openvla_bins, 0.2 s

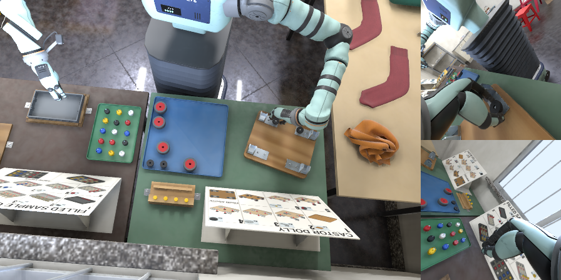R -468 -142 914, 0 47 88, 38 81 -44, 0, tips 12 34 104, 18 42 105, 4 41 105. L 258 -76 1129, -6 32 95, 89 45 -10, 16, tips 14 -20 104, 13 -59 106, 5 -36 56. Base. Camera 1065, 6 -32 -94

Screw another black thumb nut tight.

128 128 128 128 128 128 0 128 128 128 128 128 128 128 128 128 128 128 128 134 101 47 52 128 128 128 128 128 128 128 128 131 128 128 128
